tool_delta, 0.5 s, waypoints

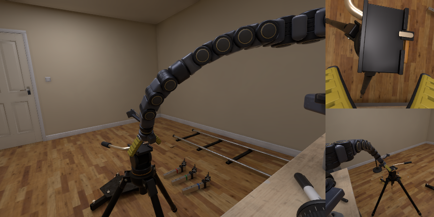R -77 251 571, -15 89 44, 82 -14 56, 80. Camera 1121, -1 18 98, 100 5 0

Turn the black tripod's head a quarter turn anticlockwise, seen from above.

R504500516499500499499
